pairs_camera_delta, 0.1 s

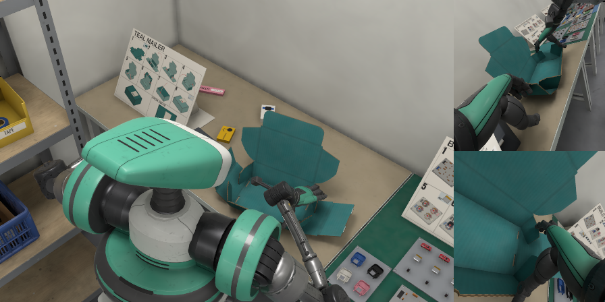R 234 194 1532, 16 72 67, 67 -58 46, 96, tips 14 -36 105, 21 128 109, 4 129 109, -12 129 106, -30 123 86. L -82 63 1607, 30 78 55, -95 25 16, 48, tips 15 -16 124, 21 -78 126, 4 -79 125, -13 -79 122, -28 -81 109. Base. Camera 1269, 0 -72 -70

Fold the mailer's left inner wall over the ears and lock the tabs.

R: position x=-1 y=+8 z=+7 rotation rx=-2.1 ry=-1.5 rz=+1.0 thumb thumb_x=+2 thumb_y=+2 thumb_z=+1 index index_x=+0 index_y=+0 index_z=+0 middle middle_x=+5 middle_y=-10 middle_z=+5 ring ring_x=+0 ring_y=+0 ring_z=+0 little little_x=+0 little_y=+0 little_z=+0 | L: position x=+27 y=-3 z=-12 rotation rx=+1.5 ry=+2.2 rz=+3.5 grip=+1 thumb thumb_x=+0 thumb_y=+0 thumb_z=+0 index index_x=+0 index_y=-2 index_z=+0 middle middle_x=+0 middle_y=-1 middle_z=+0 ring ring_x=+0 ring_y=+0 ring_z=+0 | base forward=+0 left=+0 turn_left=+0.0
